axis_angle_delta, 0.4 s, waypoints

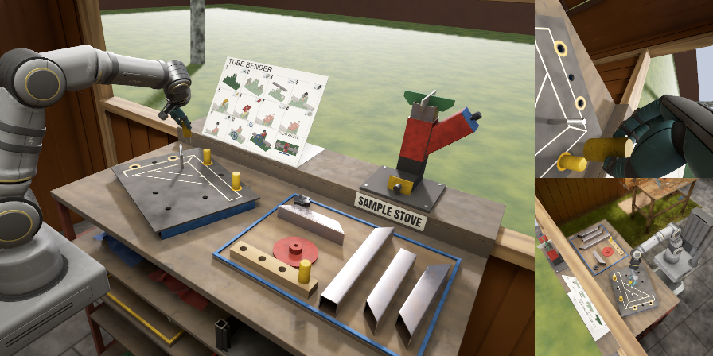R 565 52 203, 46 -10 -88, 22 98 0, 18, tips 12 25 104, 18 56 105, 3 55 105. Base. Camera -132 -738 604, 72 50 -48, 59 -80 4

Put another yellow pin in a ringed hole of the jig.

position: 3.3 9.1 -2.2; rotation: 0.06 -0.03 1.00 5.8; gripper: 0.3; thumb: 0.1 1.3 -0.4; index: 0.0 -0.9 -0.3; middle: 0.0 -0.3 -0.1
base: 0.0 0.0 0.0
